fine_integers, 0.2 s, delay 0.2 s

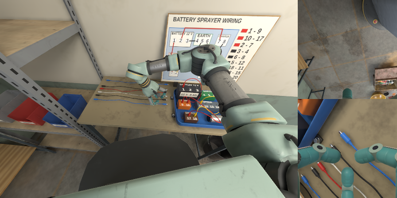R 473 -143 61, -7 -53 -85, 10 84 -53, 23, tips 0 -19 133, 17 10 132, -17 10 133. L 220 384 326, 0 0 -100, 0 -100 0, 142, tips 0 82 147, 71 -41 147, -71 -41 147. Base. Head -10 50. Camera 101 -11 530, 63 -11 -77, -17 -99 0
47334,-14266,6075,-1774,-29779,8588,2285,0,-1927,13302,1690,984,13237,-1669,998,13259,21996,38417,32550,31414,3,-36,14210,0,8198,14658,7107,-4105,14654,-7107,-4105,14654,0,0,0,-1731,8743

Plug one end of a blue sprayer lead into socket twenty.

47274,-15146,4839,-1796,-29809,8573,2302,0,-1932,13292,1752,1034,13266,-1661,988,13266,21993,38418,32541,31419,5,-45,14210,0,8202,14656,7109,-4106,14652,-7108,-4106,14653,15,-16,-2,-1732,8741
